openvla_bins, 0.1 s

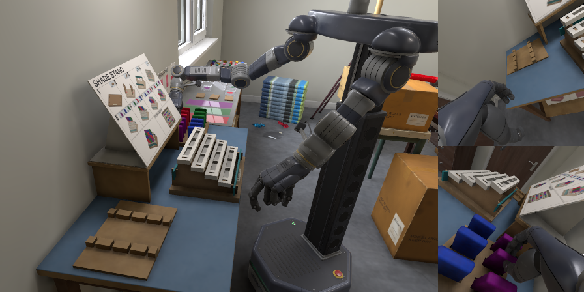R -197 -115 1352, -4 92 38, -9 38 -92, 11, tips 16 35 123, 23 60 125, 8 61 124, -10 41 62, -21 39 56. L 132 144 722, -5 88 47, 98 -5 18, 58, tips 15 -10 124, 24 -84 126, 7 -83 126, -10 -40 66, -21 -39 60. Base. Camera 644, 5 -88 -47

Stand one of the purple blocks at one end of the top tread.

128 126 127 128 128 128 0 128 127 130 128 129 129 128 129 129 128 128 127 128 128 128 128 128 128 128 128 128 155 128 128 128 128 128 128 128 128 128 128 128 128 128 128 128 128 128 128
